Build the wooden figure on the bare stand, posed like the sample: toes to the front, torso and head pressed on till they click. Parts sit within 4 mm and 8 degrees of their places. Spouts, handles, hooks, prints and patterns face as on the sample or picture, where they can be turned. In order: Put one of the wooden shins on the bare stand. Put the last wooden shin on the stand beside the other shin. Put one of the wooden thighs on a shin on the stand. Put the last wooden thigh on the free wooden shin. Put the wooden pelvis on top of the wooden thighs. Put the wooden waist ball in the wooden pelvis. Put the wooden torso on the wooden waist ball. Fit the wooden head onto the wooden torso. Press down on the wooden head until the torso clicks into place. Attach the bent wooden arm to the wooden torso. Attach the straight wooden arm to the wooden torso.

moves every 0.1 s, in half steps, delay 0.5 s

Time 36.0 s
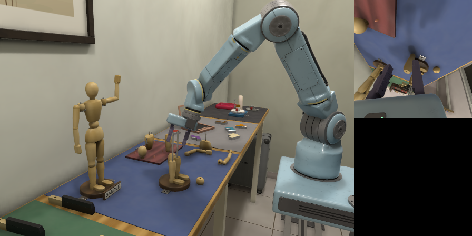C514 R509582475471595488595530508045e574478448

R497500535532482506500e501500502
R495500535532482506500e496504495
R495500534532482508500e494506487
R497500533532484508500
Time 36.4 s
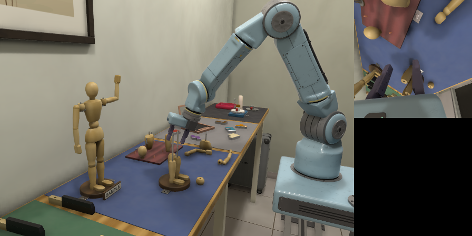C514 R508582482466594508591530528045e576476452

R495500534532484508500
R495498534532482508500e485516475
R495498534532482506500e484520472
R494498532532482506500e481520475
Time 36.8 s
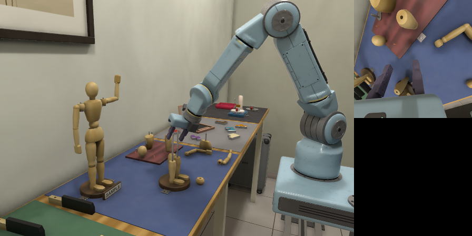C514 R507582490459588525584526547045e576476452

R495498534532484508500e478522480
R496498527528486507500e482520485
R498500520523488505500
R498498513514492504500
